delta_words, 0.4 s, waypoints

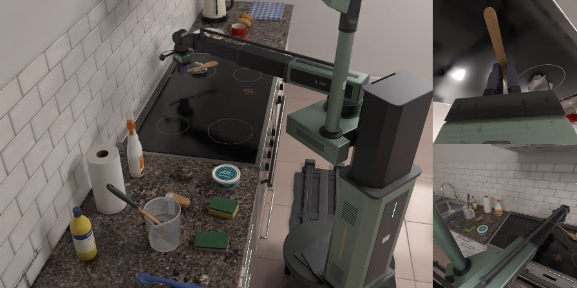R -181 1123 2169, -1 100 0, -53 -1 85, 11. Base. Camera 1206, -1 59 81, 100 1 0

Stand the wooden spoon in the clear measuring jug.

R up 98 tipaway 0 close 11 B500500500
